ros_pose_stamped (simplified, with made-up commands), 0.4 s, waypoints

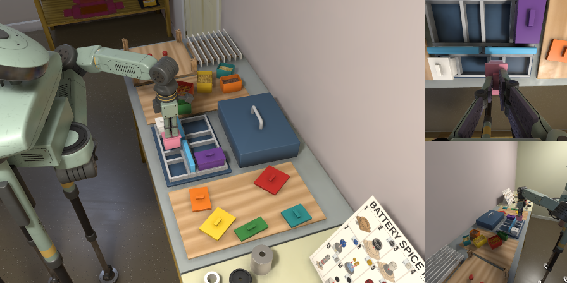R 501 185 153, 0 0 -100, 24 -97 0, 10. Base. Camera 601 -815 1082, 3 71 -70, 100 -5 -1
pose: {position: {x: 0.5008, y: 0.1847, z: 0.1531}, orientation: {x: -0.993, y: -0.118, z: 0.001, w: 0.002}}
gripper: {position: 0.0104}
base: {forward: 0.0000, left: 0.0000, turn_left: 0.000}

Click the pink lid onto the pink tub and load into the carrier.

pose: {position: {x: 0.5008, y: 0.1848, z: 0.1278}, orientation: {x: -0.993, y: -0.119, z: 0.001, w: 0.002}}
gripper: {position: 0.0000}
